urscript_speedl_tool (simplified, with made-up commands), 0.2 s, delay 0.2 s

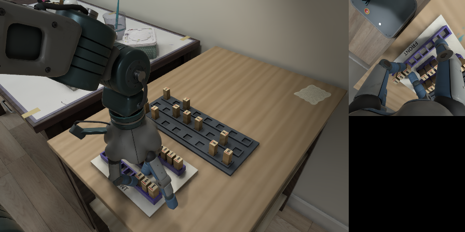R -87 444 328, 0 100 0, 68 0 73, 15, tips 0 -17 157, 98 0 156, 0 18 157, -97 0 155. Base. Camera 499, -2 65 76, 100 3 0

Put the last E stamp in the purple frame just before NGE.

speedl(in_tool([-0.001, 0.008, -0.051, 0.00, 0.00, -0.07]), a=5)
rq_move(221)
set_thumb([0.000, -0.008, 0.002])
set_index([0.070, 0.000, -0.045])
set_middle([0.000, 0.005, 0.003])
set_ring([-0.062, 0.000, -0.035])
set_base([0.000, 0.000, 0.00])
